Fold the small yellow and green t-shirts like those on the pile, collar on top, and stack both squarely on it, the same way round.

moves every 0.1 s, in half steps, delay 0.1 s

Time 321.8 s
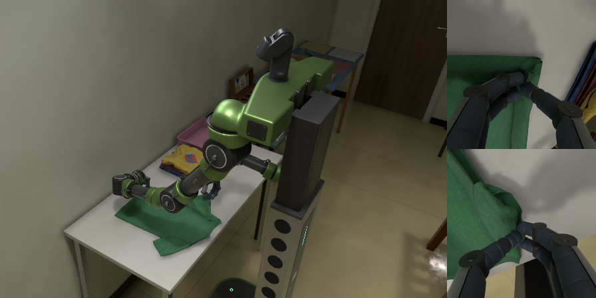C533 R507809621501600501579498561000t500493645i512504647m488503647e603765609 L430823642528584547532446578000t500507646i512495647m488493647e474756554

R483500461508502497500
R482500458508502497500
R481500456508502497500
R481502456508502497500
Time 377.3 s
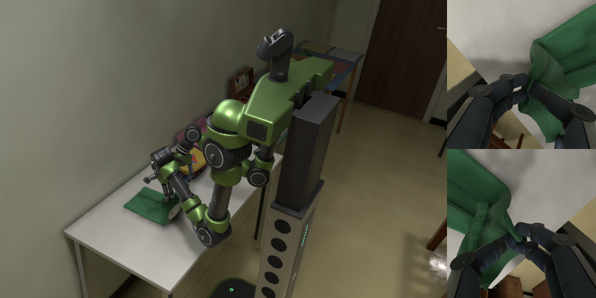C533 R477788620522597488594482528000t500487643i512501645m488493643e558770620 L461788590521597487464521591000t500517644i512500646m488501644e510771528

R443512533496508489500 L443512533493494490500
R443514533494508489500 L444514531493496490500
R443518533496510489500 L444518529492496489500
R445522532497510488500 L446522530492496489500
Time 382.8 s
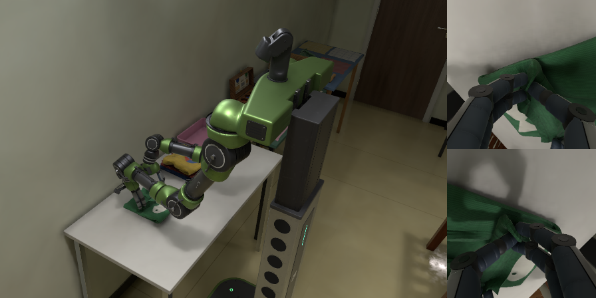C533 R446817638541588476591462516000t500487643i512501645m488493643e523757631 L430817608541588476462540583000t500516644i512500646m488501644e481760551

L499496502
hold
hold
hold
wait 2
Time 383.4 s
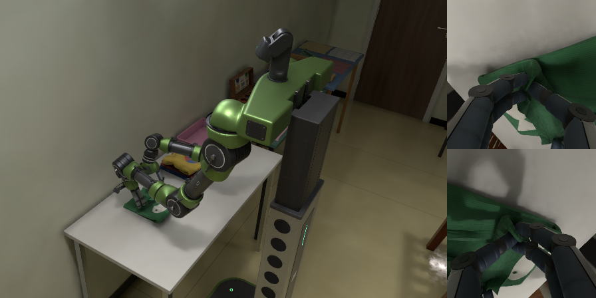C533 R445817639540588476591463516000t500487643i512501645m488493643e522757631 L429816608540588476462540583000t500516644i512500646m488501644e480759552

hold
Rt500514493i500488493m500494495 Lt500483492i500513492m500510494
Rt500505498i500501498m500507500 Lt500491497i500500497m500498499
Rt500495502i500515501m500519503 Lt500502501i500485500m500483502
Rt500490503i500519502m500524504 Lt500506502i500482501m500480502
Rt500488503i500519502m500522503 Lt500509503i500481502m500481502
Rt500493501i500511500 Lt500505501i500490501m500490501
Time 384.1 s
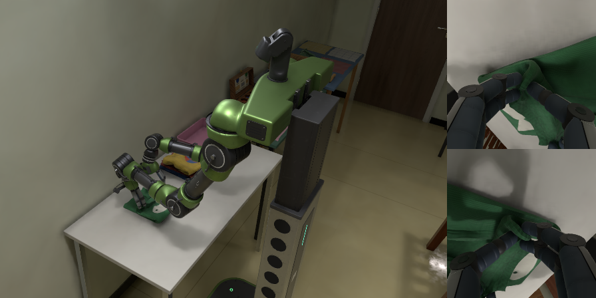C533 R445817639540588476591463516009t500484644i512512646m488508645e522757631 L429816608540588476462540583011t500517644i512489646m488488646e480759552

Rt500498500i500503500m500506500 Lm500496500
hold
hold
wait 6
R503496499501500503500t500497500i500503500m500503500 L501494498504500502500t500503500i500497500m500498500
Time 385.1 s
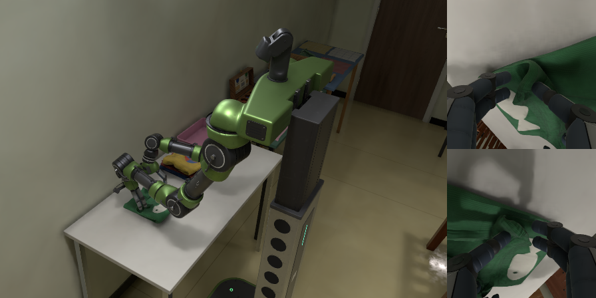C533 R445817639540588476591463516026t500478645i512521647m488521646e522757631 L429816608540588476462540583026t500522645i512479647m488478646e480759552

R505490498501496507500 L502490496506502505500
R508482497503494512500 L503484493511504510500m500498500
R511476496505490518500 L506478492513508515500
R513474495507486523500 L510476489516512518500
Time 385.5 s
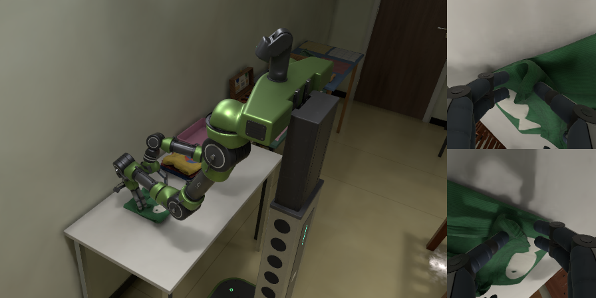C533 R446815639537590478593467518031t500475645i512524647m488524646e524758631 L429815608537590479462535585031t500525645i512476647m488477646e482761550

R516474494508484526500 L511474490519516520500
R518478491507482528500 L514480489519518520500
R518484489508480526500 L516486490520520518500
R521492488507478523500 L517492488518522517500
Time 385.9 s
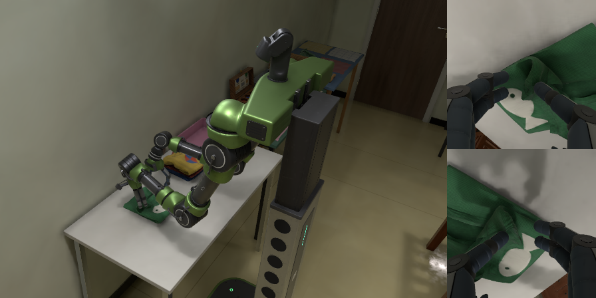C533 R448811638525596485594480526032t500475645i512524647m488524646e533763628 L430811606525596486467522592032t500525645i512476647m488476646e488765544

R521496488508476521500 L521496488517524517500
R523498484506476520500 L522498486515526516500
R525500483506476520500 L526500488513528515500
R526500481507476519500 L526500486511530514500
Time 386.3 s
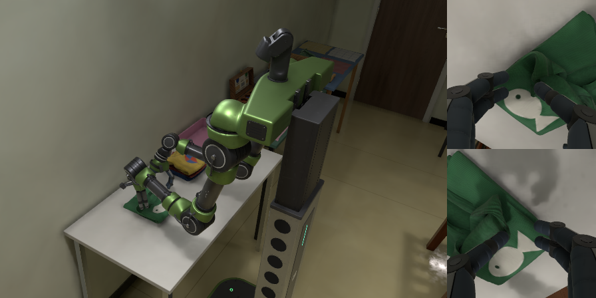C533 R451811636514599492592490538032t500475645i512524647m488524646e541766626 L433811604514599493479510597032t500525645i512476647m488476646e495768539

R526500481506476516500 L528500487511530514500
R526502481507476514500 L531500486510532511500
R527502480506478511500 L531502486508532511500
R526502481504478511500 L530504488507530508500
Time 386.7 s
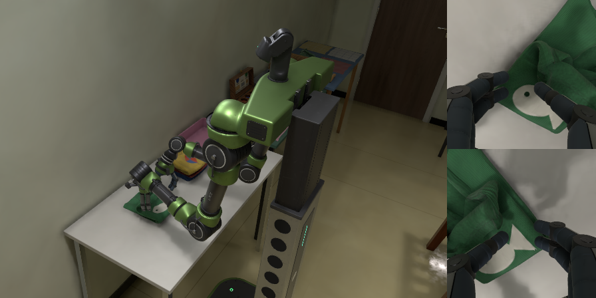C533 R455811633505600497586497550032t500475645i512524647m488524646e549769623 L438811602505600497496503600032t500525645i512476647m488476646e502770534

R525502483503480508500 L527504489506526507500
R519502487502484505500 L524502491505522504500
R514502489503490504500 L519500493503516504500
R508500493501494503500
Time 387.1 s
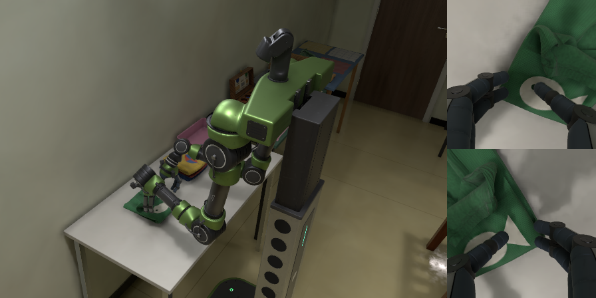C533 R458812630501600499581500559032t500475645i512524647m488524646e555770622 L442812601501600500511500599032t500525645i512476647m488476646e506771530

L505500498
L503500499500502500500
hold
hold
hold
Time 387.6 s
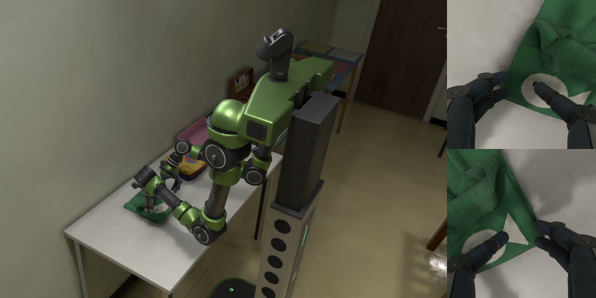C533 R459812630500600500579500561032t500475645i512524647m488524646e556770621 L443812600500600500514500599032t500525645i512476647m488476646e507771529

R503502499 L504502500
R502506496500498500500 L506506501500502500500
R501514494500496500500 L510512502500504500500
R499518493501494498500 L514516504499506502500
R496524494 L510522507
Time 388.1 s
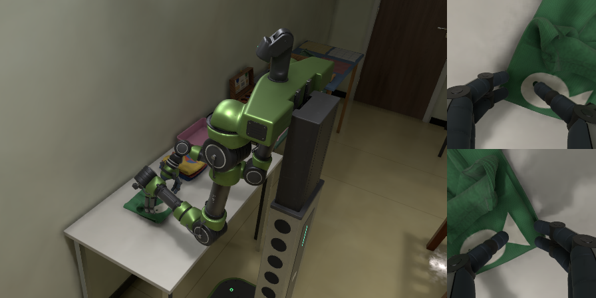C533 R459813629500600500579500562032t500475645i512524647m488524646e556770621 L443813600500600500515500599032t500525645i512476647m488476646e507771529

R491524496502496501500 L505524509500504500500
R484522501 L494522513500502500500
R476514509 L484514515
R471508515500498500500 L478508519
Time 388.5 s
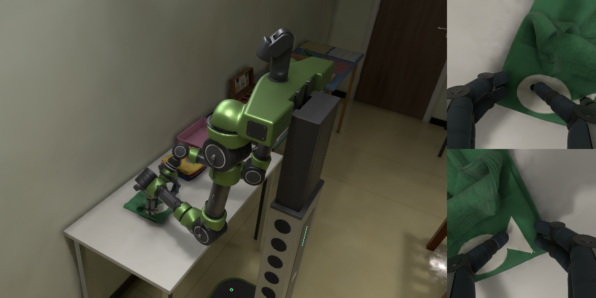C533 R457817629500600500577500563032t500475645i512524647m488524646e555770621 L444817602500600500518500598032t500525645i512476647m488476646e507771530

R470502517 L474502519
R470500517 L472500518
R470498517 L470498517
R470498517 L472498518
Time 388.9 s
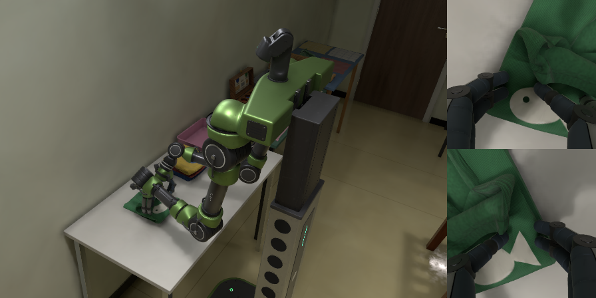C533 R452818632501600500577500564032t500475645i512524647m488524646e550769623 L439818605500600500518500598031t500525645i512476647m488476646e503770533

R469498519 L472498518
R469498519 L472498518
R469498519 L469498519
R470498517 L469498519
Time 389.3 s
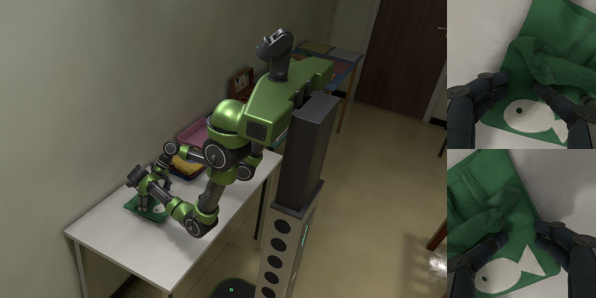C533 R446818635501600500577500564032t500475645i512524647m488524646e544767625 L434818608500600500518500598031t500525645i512476647m488476646e498769536

R470498517 L469498519
R472498518 L470498517
R472498518 L470498517
R473498516 L470498517
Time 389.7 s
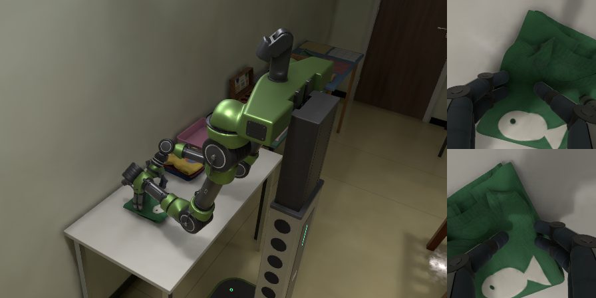C533 R441818638501600500577500564032t500475645i512524647m488524646e539765627 L428818611500600500518500598032t500525645i512476647m488476646e494767540

R473498516 L470498517
R473498516 L470498517
R475498517 L470498517
R477498516 L471498515
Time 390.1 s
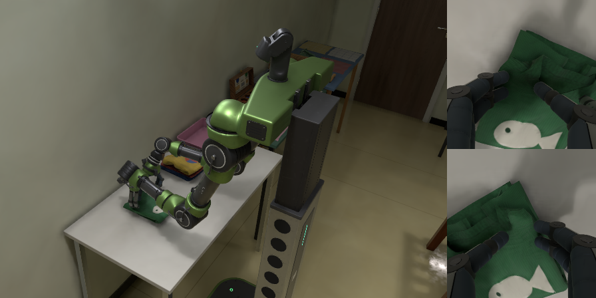C533 R436818641501600500577500564032t500475645i512524647m488524646e533763628 L423818614500600500518500598032t500525645i512476647m488476646e489765543

R481498513 L475498515t500501500
R484498510 L482498511
R488498507 L487498509
hold
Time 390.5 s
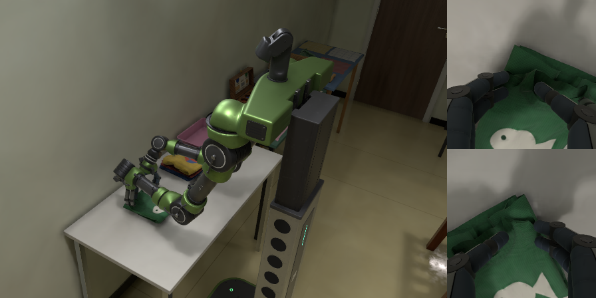C533 R432818643501600500577500564032t500475645i512524647m488524646e529761630 L419818617500600500518500598032t500525645i512476647m488476646e485763546

Lt500499500
L500498500
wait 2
R499500502 L500500500
R496500503501502503500 L497500501501500503500t500501500
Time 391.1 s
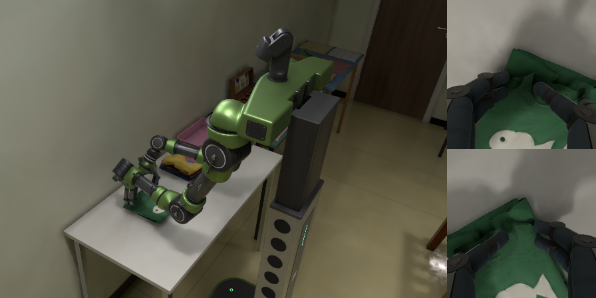C533 R432818644500600500577500564032t500475645i512524647m488524646e528760630 L418818617500600500518500598031t500525645i512476647m488476646e484762547

R492502507502504505500 L492502503503498504500
R490502511502504505500 L488504503502496505500
R487502514504506506500 L484504506504494506500
R484502515504506506500 L481504507504494506500
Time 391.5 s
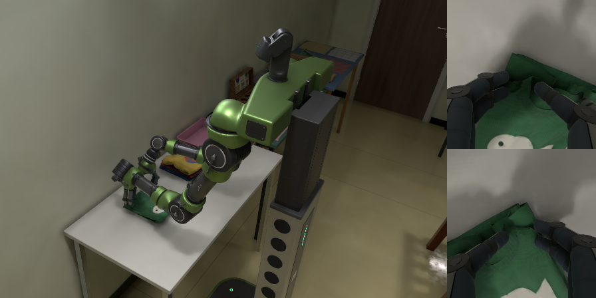C533 R430819645498600501578501563032t500475645i512524647m488524646e528760631 L416819618498600501516499599032t500525645i512476647m488476646e483762547

R482504516505508509500 L478504510505494509500
R481504518505508509500 L478504510505492509500
R481504518505510509500 L478504510505492509500
R482502516505510509500 L478502510507490508500
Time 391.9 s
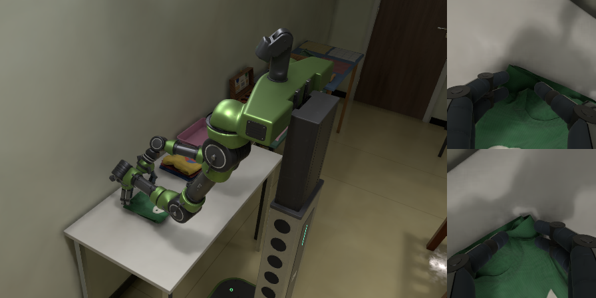C533 R426820648494600504581503559032t500475645i512524647m488524646e527760631 L412820620494600503512497599032t500525645i512476647m488476646e483762548

R482502516504510511500 L478500510507490508500
R482502516504512511500 L478500510507488508500
R484500515504512511500 L480500510505488509500
R486500511505510509500 L482502509506490507500
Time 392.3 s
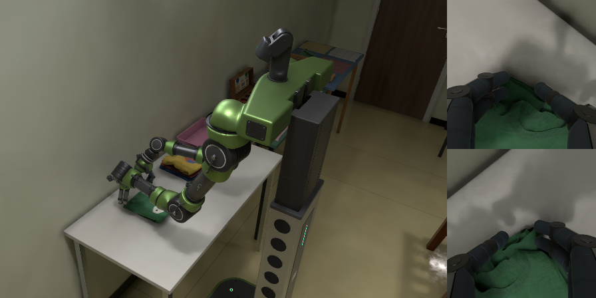C533 R423820651489599506584506554032t500475645i512524647m488524646e527759631 L408820621489599507506494600032t500525645i512476647m488476646e482762548

R489500508504508506500 L488500507504492506500
R493500506502506505500 L490500507505494504500
R496500505
R499500502
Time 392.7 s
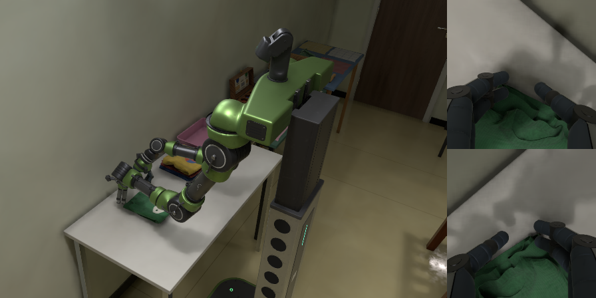C533 R421820652485599509586508550032t500475645i512524647m488524646e527759631 L405821623485599508502492600032t500525645i512476647m488476646e482761548

hold
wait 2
R504490502 L502490496
R505482503 L500480496
R508470506500498500500 L497466492
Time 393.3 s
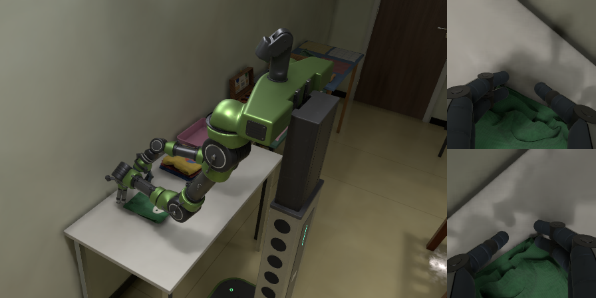C533 R421820653485598509586509550032t500475645i512524647m488524646e527759631 L405820623485598509502491600032t500525645i512476647m488476646e482761548

R511458510502496501500 L495458487499502502500
R517450517502494501500 L491452481499504502500
R525446523501492498500 L490452473497508501500
R537450526501492498500 L492460465498508499500
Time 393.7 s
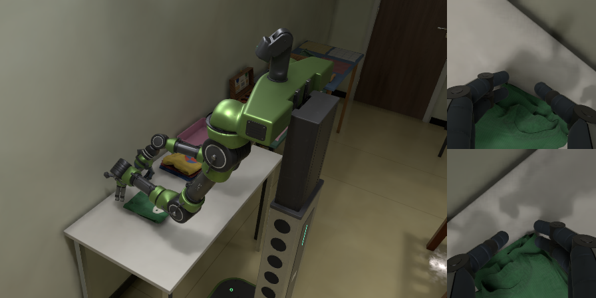C533 R422814654484598509585509551032t500475645i512524647m488524646e528760632 L404814621484598509503492600032t500525645i512476647m488476646e482762547

R545456526501490498500 L496470456498510499500
R556464522500490496500 L503482451496510498500
R562470518500490496500 L509486447496510498500
R567474513498492495500 L514488447497510496500
